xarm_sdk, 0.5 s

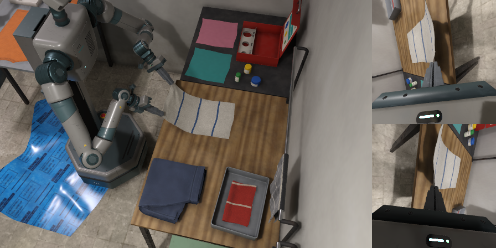R 519 -109 911, 67 21 -71, 73 0 68, 2. L 518 115 911, 67 -21 -71, -73 0 -68, 2. Base. Camera 920 -1101 2436, -14 53 -84, 97 22 -2
right.set_servo_cartesian([518.8, -109.1, 910.7, 136.2, -8.6, 98.3])
right.set_gripper_position(12)
left.set_servo_cartesian([518.5, 115.1, 910.7, -136.3, -9.0, -98.3])
left.set_gripper_position(11)
base.move(0.0, 0.0, 0.0)

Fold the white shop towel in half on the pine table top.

right.set_servo_cartesian([548.7, -109.2, 958.7, 157.2, -11.2, 94.7])
right.set_gripper_position(1)
left.set_servo_cartesian([548.5, 113.7, 958.7, -157.3, -11.0, -94.5])
left.set_gripper_position(1)
base.move(-0.2, 0.0, 0.0)
